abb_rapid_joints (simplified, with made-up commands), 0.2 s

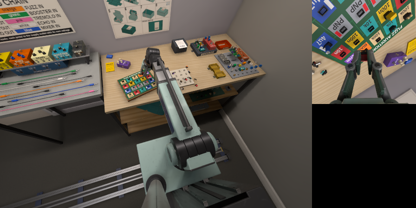R joints 0 91 63 48 18 -73 19, 688 72 108, 30 30 -91, 30 87 39, 13. Torso joints 687. Base. Camera 18 152 790, 47 -13 -87, -27 -96 0
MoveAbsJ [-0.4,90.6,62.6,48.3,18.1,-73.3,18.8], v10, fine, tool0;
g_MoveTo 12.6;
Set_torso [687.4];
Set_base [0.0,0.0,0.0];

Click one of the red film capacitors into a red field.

MoveAbsJ [-6.8,90.2,47.9,33.6,12.8,-66.0,16.0], v300, fine, tool0;
g_MoveTo 0.0;
